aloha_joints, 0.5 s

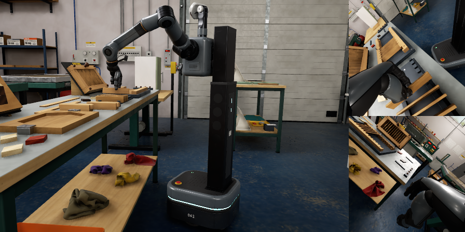R joints -16 54 43 121 86 -93 -23, 401 -482 995, 0 1 -100, 87 50 1, 52, tips 17 12 124, 27 81 125, 6 81 125, -16 81 121. L joints 35 125 -59 112 142 -56 -82, 364 502 926, -8 21 -97, -39 89 22, 0, tips 17 -39 123, 24 -56 125, 6 -55 125, -13 -40 60. Torso joints 619. Base. Camera -727 1844 1051, 46 -87 -17, -88 -47 2
[0.606, 2.177, -1.024, 1.957, 2.473, -0.974, -1.425, 0.00, 0.017, -0.039, 0.123, 0.024, -0.056, 0.125, 0.006, -0.055, 0.125, -0.013, -0.040, 0.060, -0.274, 0.937, 0.758, 2.114, 1.493, -1.616, -0.403, 0.54, 0.017, 0.012, 0.124, 0.027, 0.081, 0.125, 0.006, 0.081, 0.125, -0.016, 0.081, 0.121, 0.619, 0.000, 0.000, 0.000]

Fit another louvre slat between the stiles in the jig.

[0.590, 2.075, -0.782, 2.145, 2.161, -1.017, -0.936, 0.00, 0.021, -0.064, 0.112, 0.023, -0.042, 0.118, 0.006, -0.041, 0.118, -0.013, -0.041, 0.057, -0.274, 0.937, 0.757, 2.115, 1.493, -1.616, -0.402, 0.55, 0.017, 0.012, 0.124, 0.027, 0.082, 0.125, 0.006, 0.082, 0.125, -0.016, 0.082, 0.121, 0.619, 0.000, 0.000, 0.000]
